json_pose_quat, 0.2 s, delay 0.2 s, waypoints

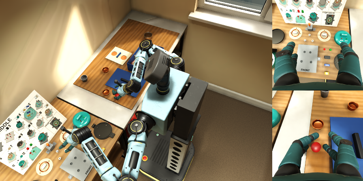R 417 -25 77, 71 5 -70, 7 -100 0, 24, tips 19 -4 130, 19 37 136, -19 22 131, -19 -34 131. L 403 417 212, 61 5 -79, 9 -100 0, 112, tips 19 66 131, 19 -66 131, -19 -66 131, -19 66 131. Base. Camera -213 603 1316, 34 -47 -82, -87 -50 -7
{"right": {"position": [0.417, -0.025, 0.077], "rotation": [0.013, -0.922, -0.033, -0.385], "gripper": 0.024, "thumb": [0.019, -0.004, 0.130], "index": [0.019, 0.037, 0.136], "middle": [-0.019, 0.022, 0.131], "ring": [-0.019, -0.034, 0.131]}, "left": {"position": [0.403, 0.417, 0.212], "rotation": [0.013, -0.945, -0.042, -0.324], "gripper": 0.112, "thumb": [0.019, 0.066, 0.131], "index": [0.019, -0.066, 0.131], "middle": [-0.019, -0.066, 0.131], "ring": [-0.019, 0.066, 0.131]}, "base": [0.000, 0.000, 0.000]}

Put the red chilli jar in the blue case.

{"right": {"position": [0.417, -0.026, 0.064], "rotation": [0.010, -0.924, -0.028, -0.381], "gripper": 0.015, "thumb": [0.019, 0.001, 0.127], "index": [0.019, 0.032, 0.135]}, "left": {"rotation": [0.013, -0.946, -0.041, -0.323]}, "base": [0.000, 0.000, -0.001]}
